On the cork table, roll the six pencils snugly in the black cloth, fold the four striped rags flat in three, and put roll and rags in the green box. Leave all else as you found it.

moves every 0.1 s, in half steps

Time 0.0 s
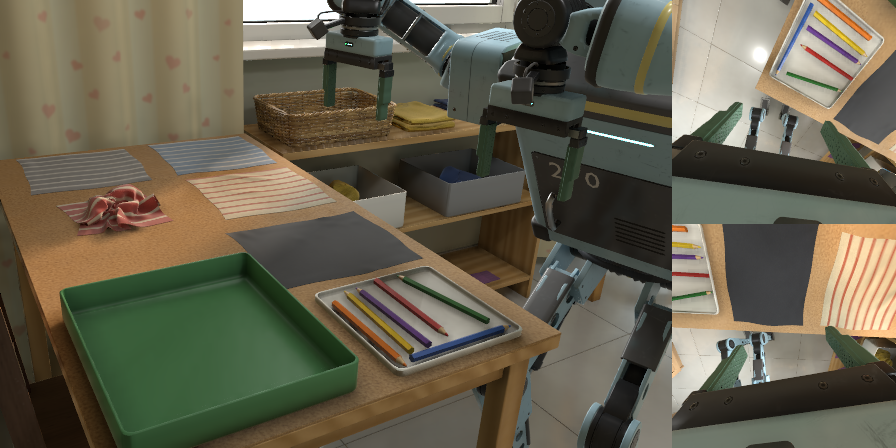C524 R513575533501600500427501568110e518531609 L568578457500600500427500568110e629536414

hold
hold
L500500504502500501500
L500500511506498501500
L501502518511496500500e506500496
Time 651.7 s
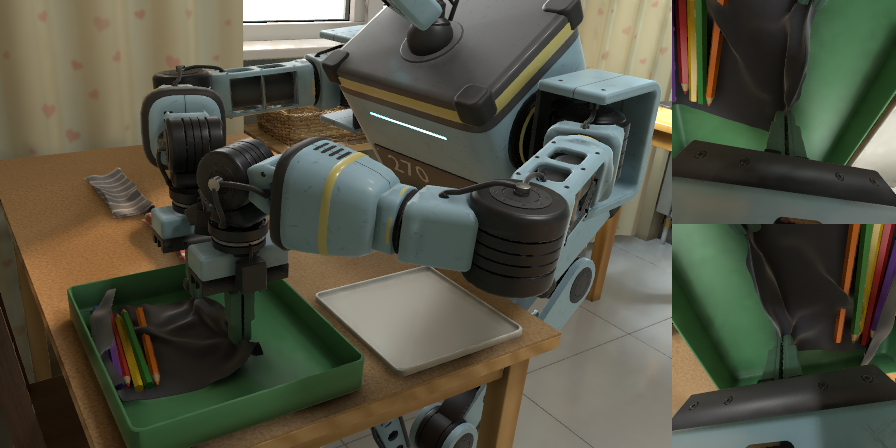C524 R459623453500600500414500448002e440571528 L476622425499600500586501552002e548570397

hold
hold
R504502502 L507504503
R508504501 L515506506
R510504502 L519506506
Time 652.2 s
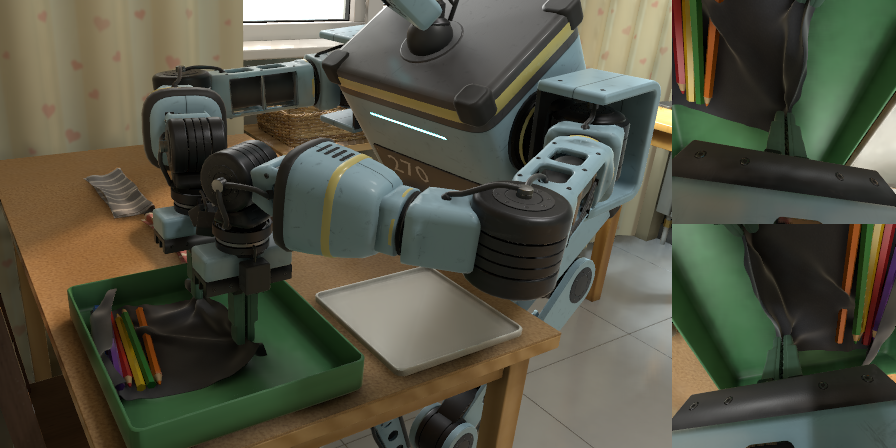C524 R460623453500600500414500448002e440571528 L477622426499600499586501552002e549571397

R510504502 L517506505
R510504502 L516506507
R512506503 L516506507
R512504503 L517504505
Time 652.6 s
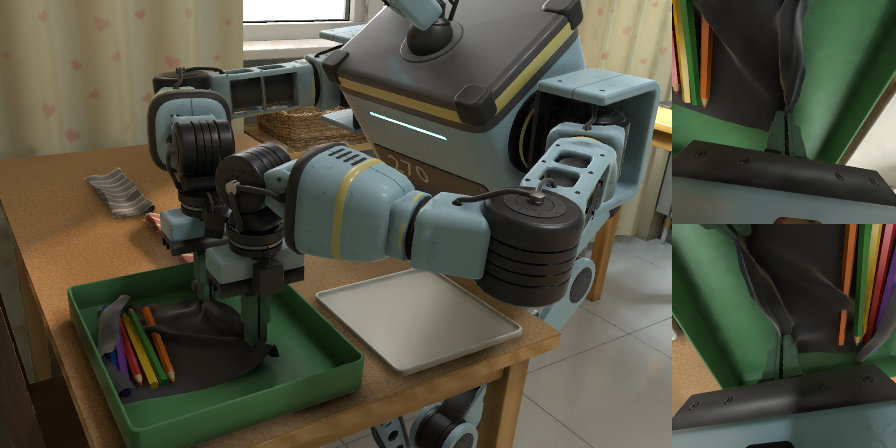C524 R462624454500600500414500448002e440572528 L481623427499600499586501552002e551572395

R514504504 L517504505
R515504505 L517504505
R517504505 L517502505
R521502507 L519502506
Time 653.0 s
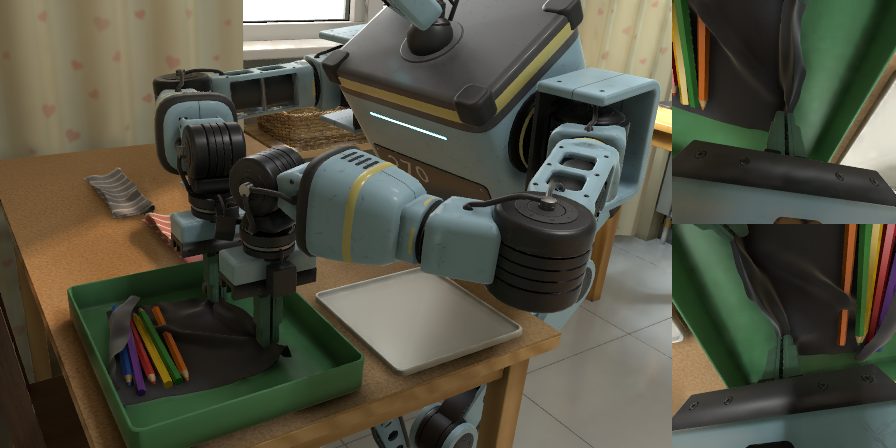C524 R465625455500600500414499448002e440572528 L485624429499600500586501552002e554572394

R523502508 L521502507
R523504508 L519502506
R524504510 L519502506
R522504510 L517502505
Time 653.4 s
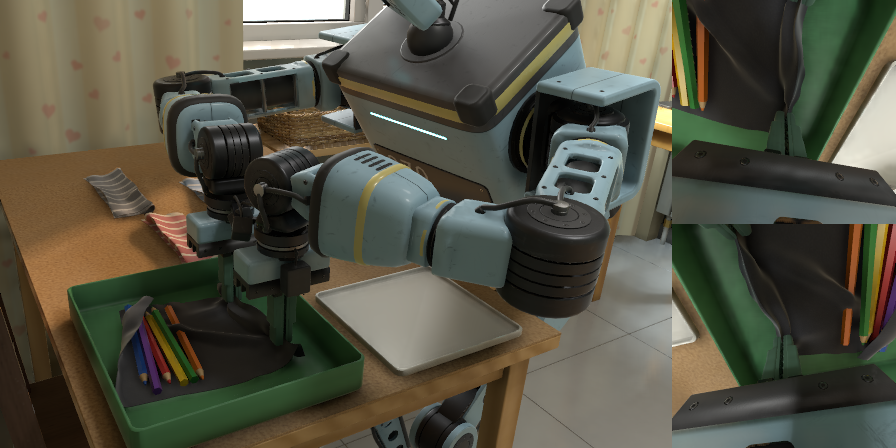C524 R470626456500600499414499448002e440573528 L489625430499600499586501552002e557573393

R518502508 L514502504
R515502505 L510502502
R510502502 L506500501
L504500502
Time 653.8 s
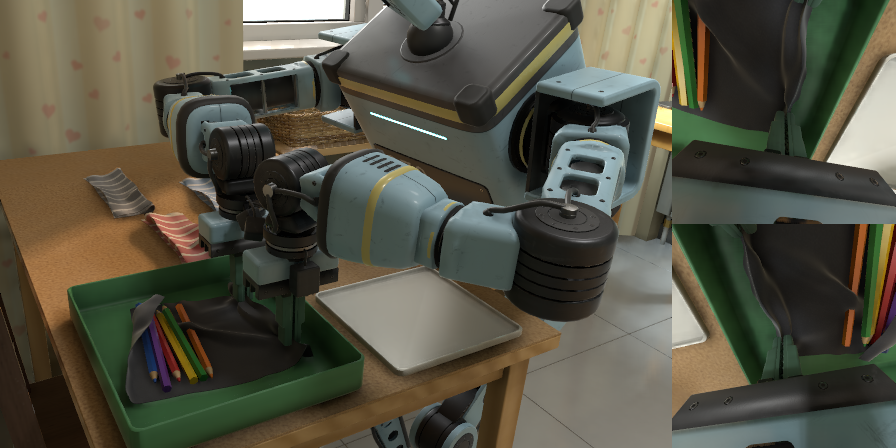C524 R474626458500600500414499448002e441574528 L491625431499600500586501552002e558573392

hold
hold
hold
hold
hold
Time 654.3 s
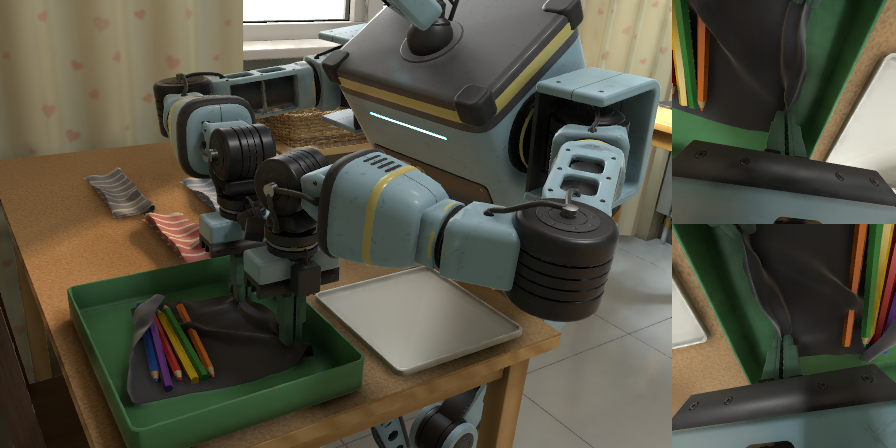C524 R474626458500600500414500448002e441574528 L492625431499600500586501552002e558573392

R498500504 L502502505
R497502507501500498500 L502502510
R499502508502500496500 L502502510501500498500
R499502506502500496500 L502502510502500495500
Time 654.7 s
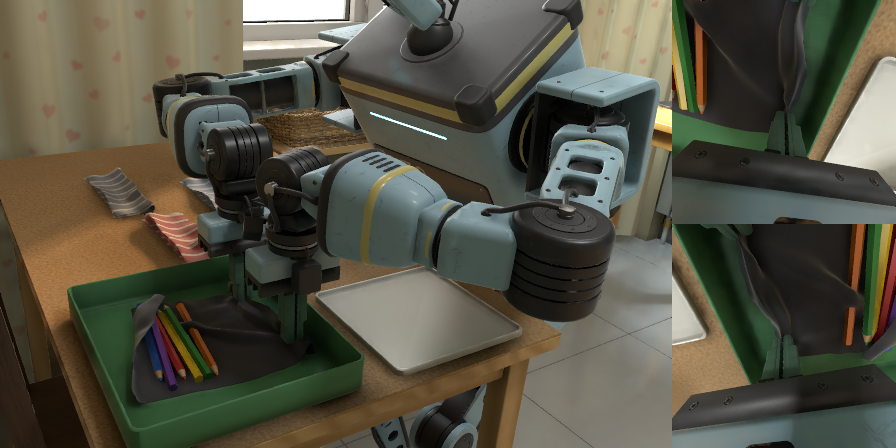C524 R473626459501600500414501448002e440574529 L492625432500600500586500551002e558573393

R498500505503500497500 L503502508504500495500
R496500505504500495500 L502500505504500495500
R497500503502500495500 L501498503505500493500
R499500502503500493510 L499500502504500491510
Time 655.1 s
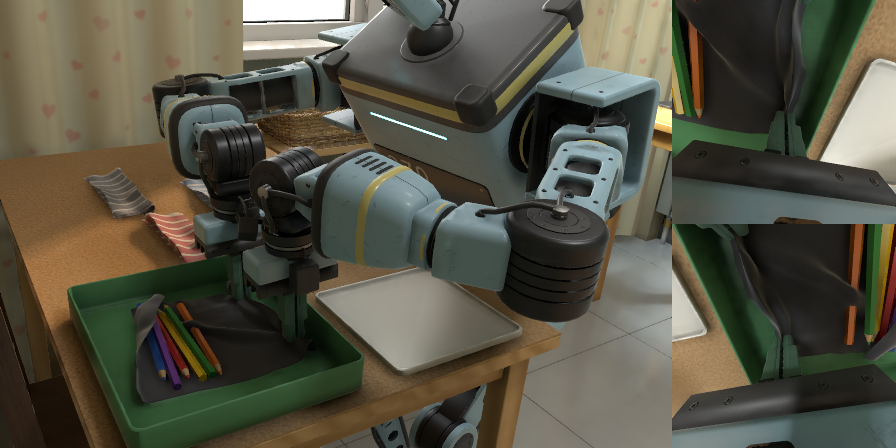C524 R473626460505600502415505448002e440575530 L492625434505600503586494551003e556574393

R497500501507500490505e502500496 L499500502505500489505
R498498499508500486505 L499498502508500486500
R498496499508500486500 L498496499511500485500
R498496499508500486508 L496496498507500488512e484494506
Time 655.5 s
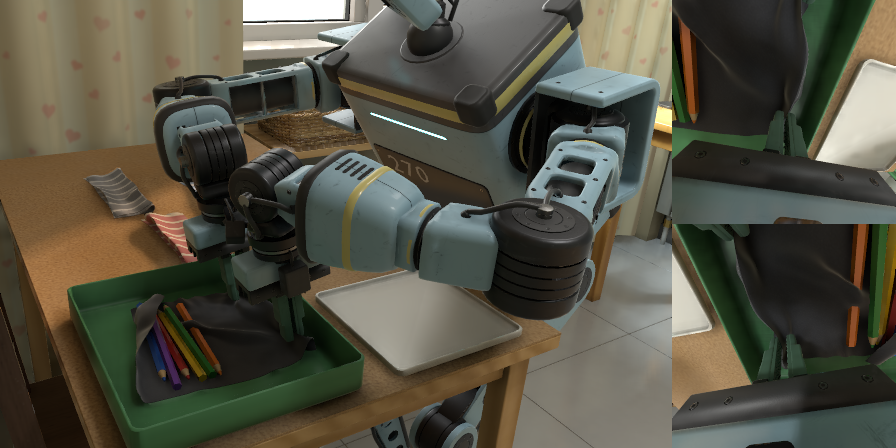C524 R472626460515599508416517449015e440575529 L492625434515598509584482551005e553574395

R497498497 L496496498503500493500
R497498497501500498507 L497496497501500498510
R495496496499500502500 L495498496
R495498498499500502506 L495500496499500502506
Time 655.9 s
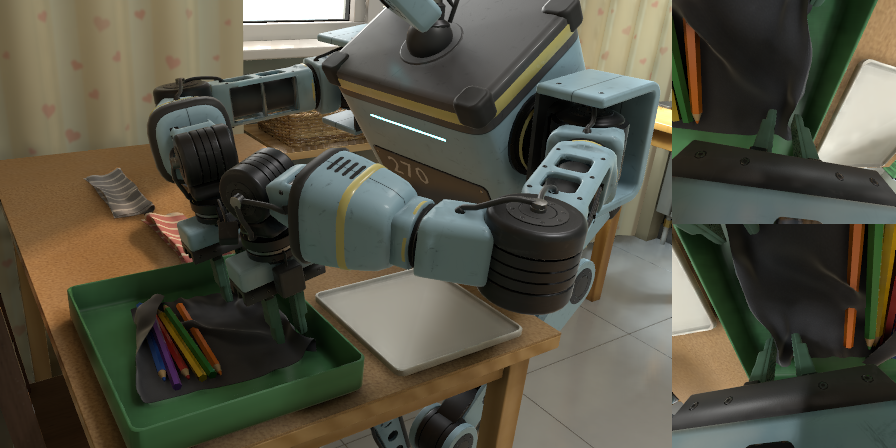C524 R472625459516598509416519449023e440576528 L491624433516598510584481551022e552573395

R495500498499500502500 L495498498
R495498498498500504506 L495498498498500504507
R495496496 L493496497
R495494496499500502506 L495494496499500502506
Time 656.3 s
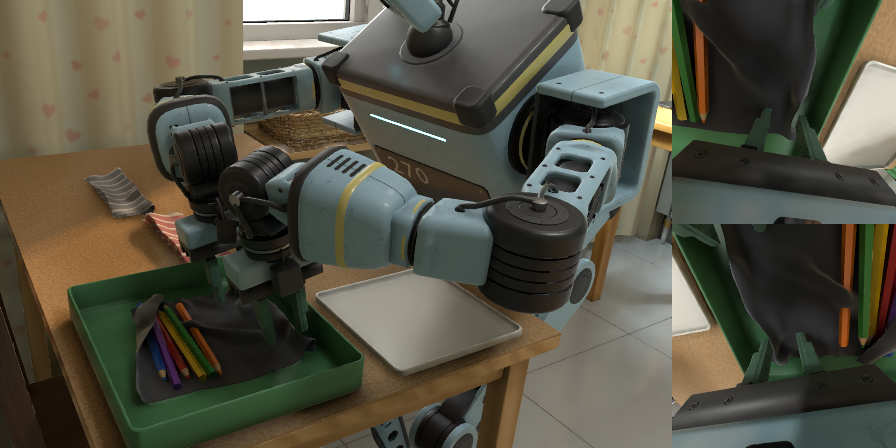C524 R470625458515599509416517449040e440575528 L490624432515598509584483551041e552573395

R495492498499500502500 L495492496497500501500
R495490498498500504503 L495490498497500503500
R495490498498500504500 L495490498498500504500
R493490495497500503500 L493490497498500504500
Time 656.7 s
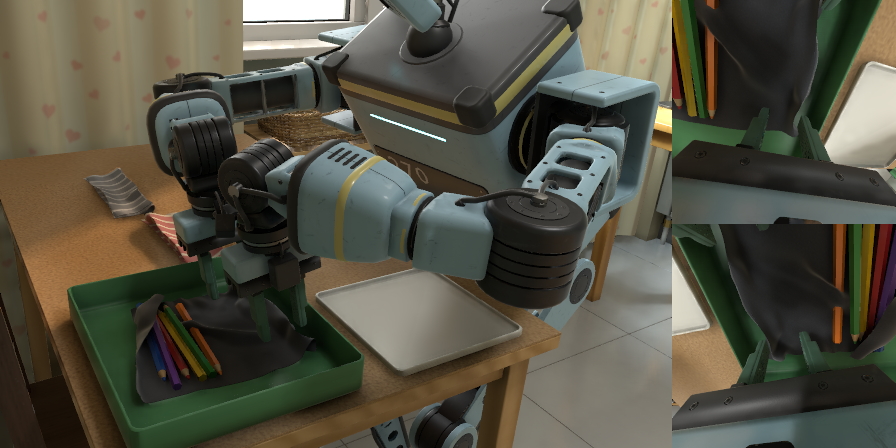C524 R469623458512599508415514449044e440574528 L489622432513599508585485551041e551572395

R492490494496500505500 L488490493498500505500
R490488493497500507493e499484502 L485488489495500507496
R489486491496500509500e500482500 L480486485494500508500
R490486489493500510491e500484500 L477486483493500510495
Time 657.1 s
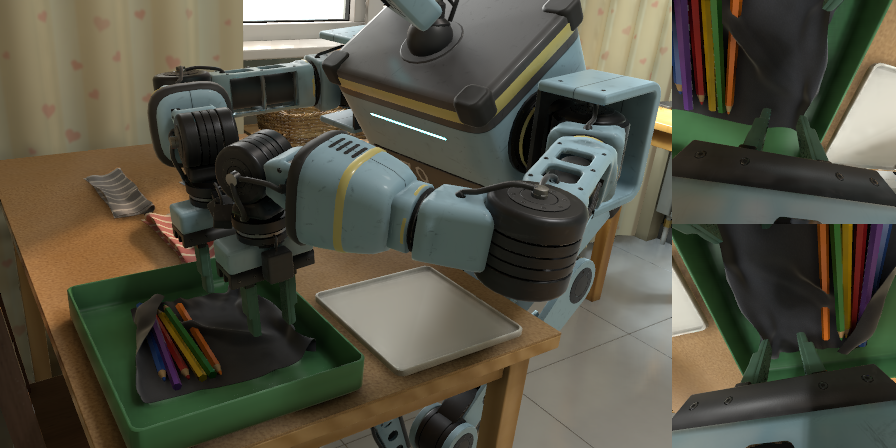C524 R467620456507600504415508448032e440571528 L485619429507600504585492551032e551570395

R490488489493500510500e499488502 L473488482493500510500
R486486487494500508500e500488500 L473488482496500509500
R487490490497500507500e501492498 L473492482497500507500
R487494490498500505500e501492498 L475494482498500505500
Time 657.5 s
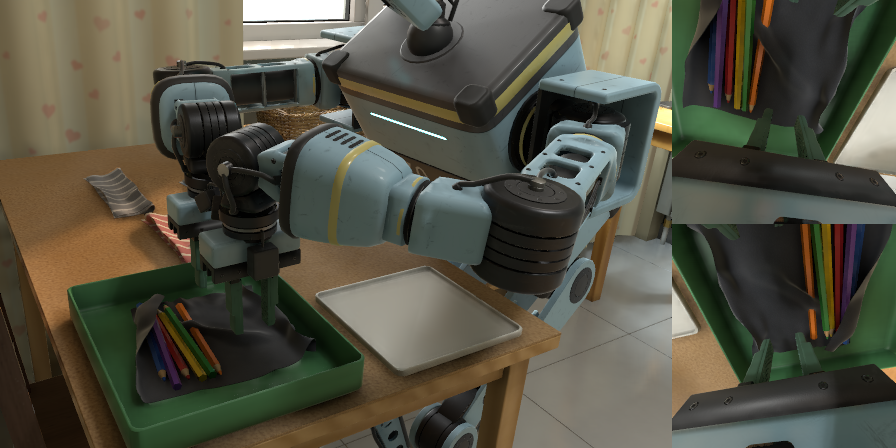C524 R464618453501600500415501448032e440569527 L479617425501600501586499551032e550568396

R488500493 L478498486
R488502493499500502497 L480502487499500502497
R488504493 L479506489497500501497
R488506493500500500500 L481506489
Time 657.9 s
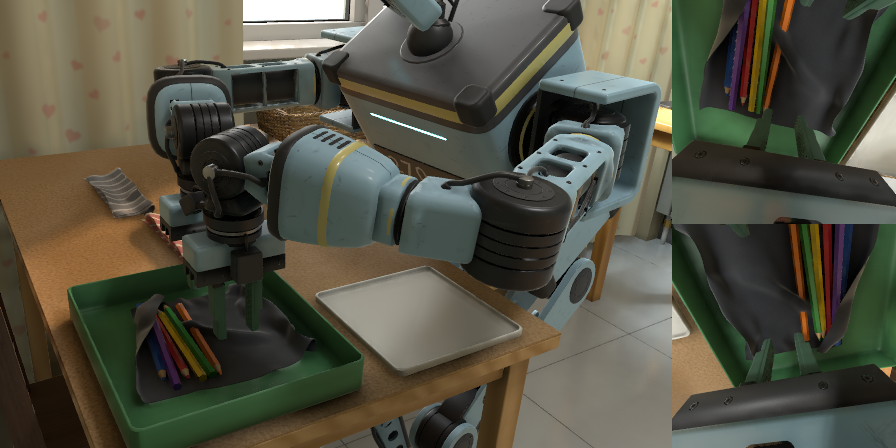C524 R462618452500600500415500448029e441568526 L475617422500600500586500551032e547568397

R492506494 L486504492500500500500
R495504496 L490504493
hold
R498500499
hold
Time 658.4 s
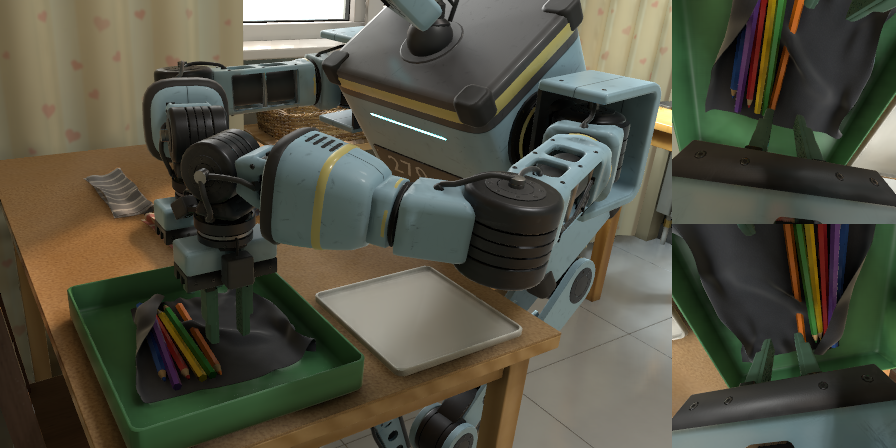C524 R460619451500600500415500448029e441569526 L473618421500600500586500551029e546569398

R500500500
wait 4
R488504501500500500497 L500504491
R478510501500500500496 L502508481500500500497
R473512501 L501512477
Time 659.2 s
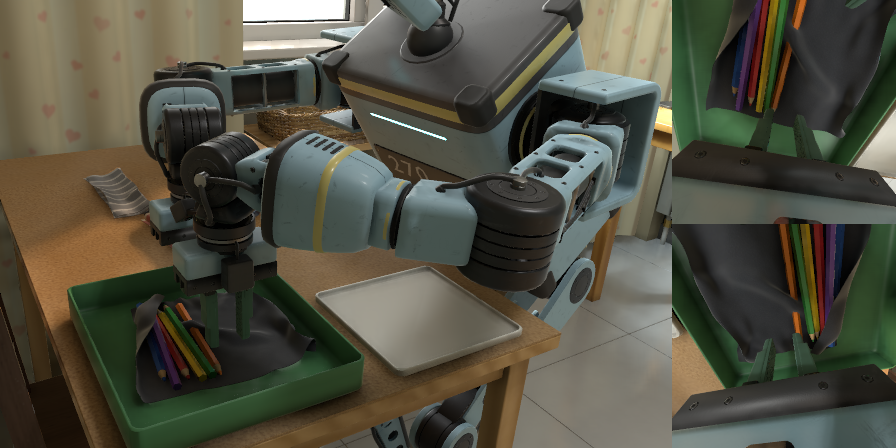C524 R458620451500600500415500448025e441569527 L473619419500600500586500552029e547569398

R473512501500500500497 L501512478500500500496
R478510501 L500510480
R482510501500500500497 L501508483
R487510501 L500506485
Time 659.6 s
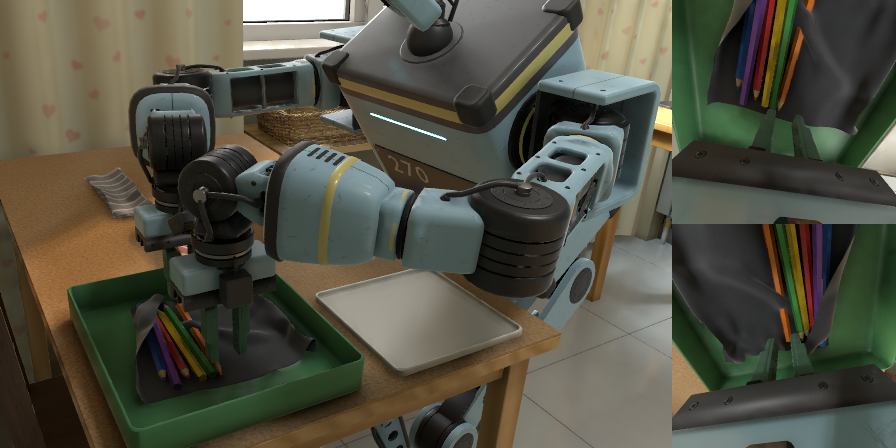C524 R453622451500600500415500448019e440570528 L473621415500600500586500551025e548570397

R493512501 L502506486
R498512499 L500506489
R500512500 L500504491
R500512500 L501502494
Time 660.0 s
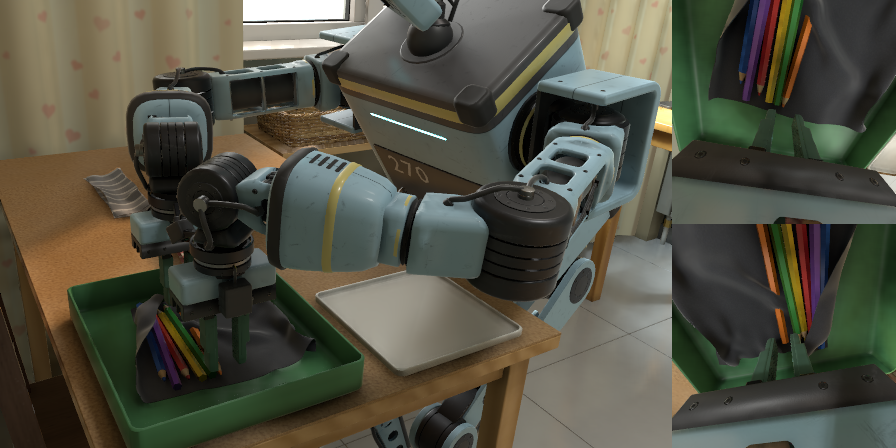C524 R452625451500600500415500448019e440572528 L473622412500600500586500551025e548571397

R500514500
R501514498
R500512500
R500508500
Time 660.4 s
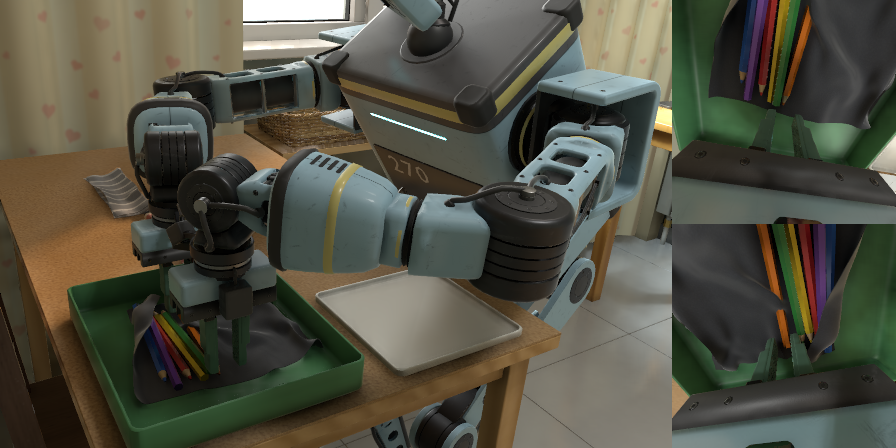C524 R453627451500600500415500448019e440573528 L474622412500600500586500552025e549571397

R500504500
R500502500
hold
hold
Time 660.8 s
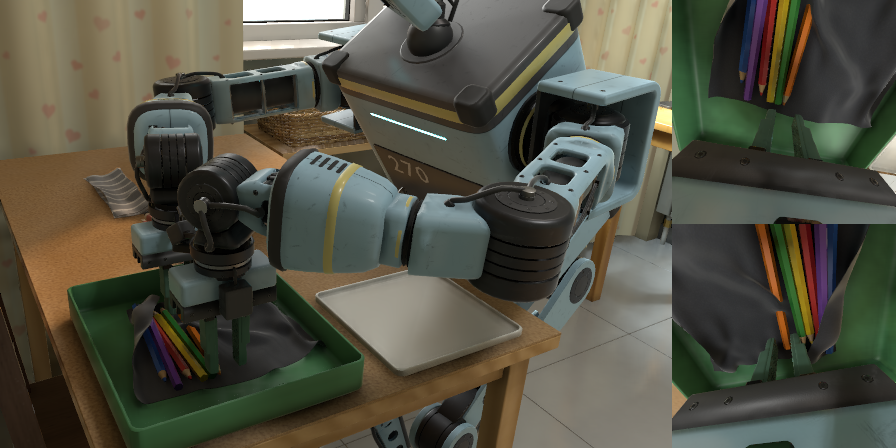C524 R452628451500600500415500448019e440574528 L474622412500600500586500552025e549571397

R498500499500500500497
R495500498
R495500496500500500497
hold
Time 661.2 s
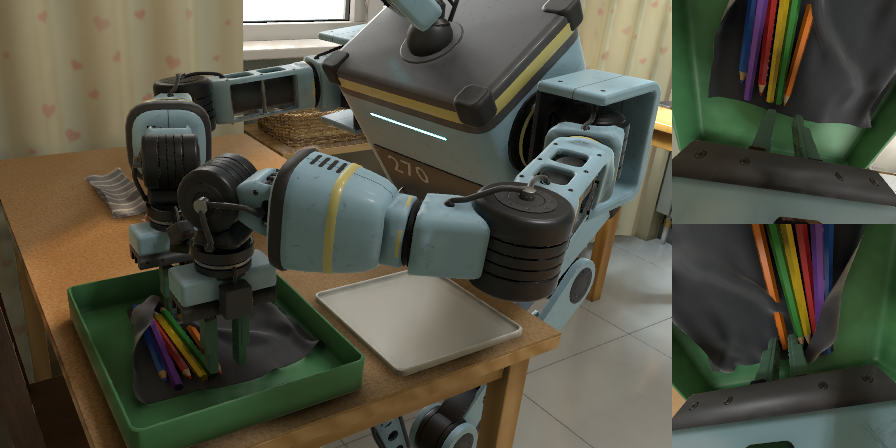C524 R452628451500600500415500448013e440574528 L473622412500600500586500552025e549571397

hold
R500500500500500500497
hold
R500500500500500500497
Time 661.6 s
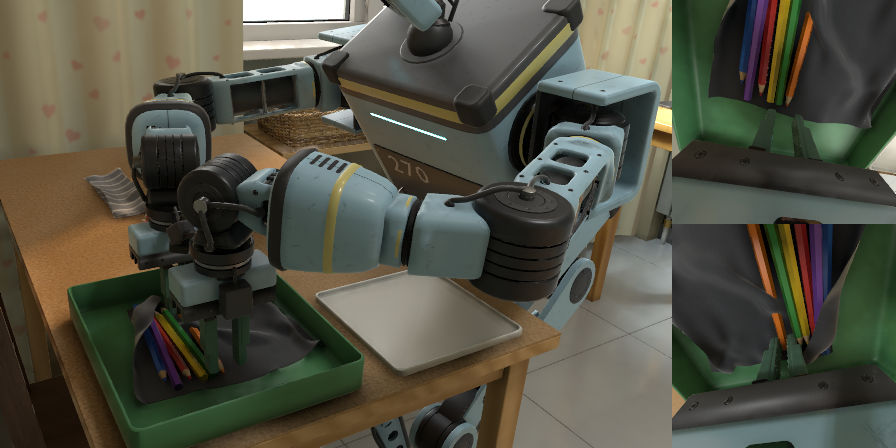C524 R452628451500600500415500448010e441574528 L473622412500600500586500552025e549571397

hold
hold
hold
hold
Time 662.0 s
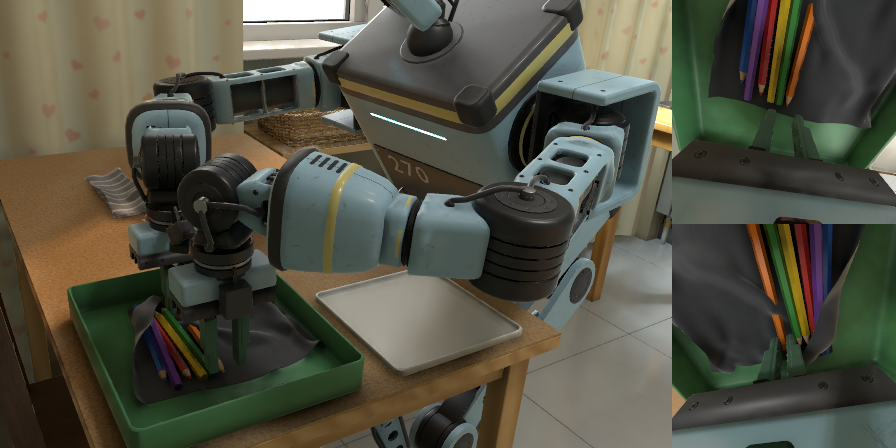C524 R452628451500600500415500448009e441574528 L473622412500600500586500552025e549571397

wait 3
R503500493
R509500484
R512500481
R510500482
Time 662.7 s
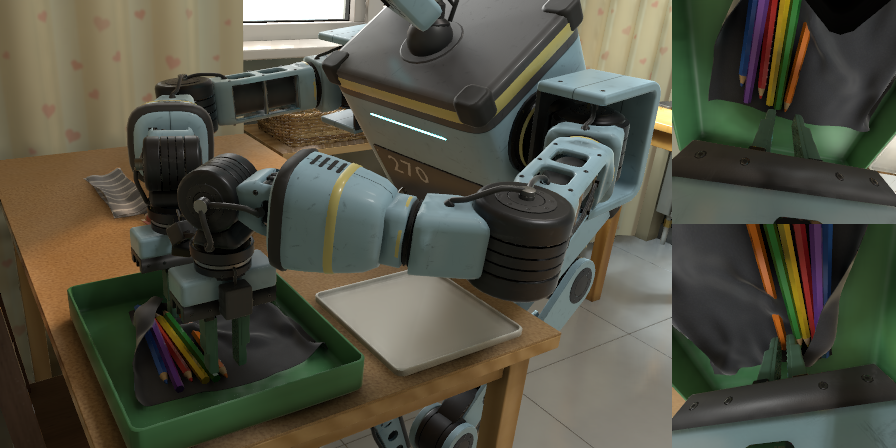C524 R453628448500600500415500448009e442574525 L474622412500600500586500552025e549571397

R509500484
R508500486
R507500488
R507500490
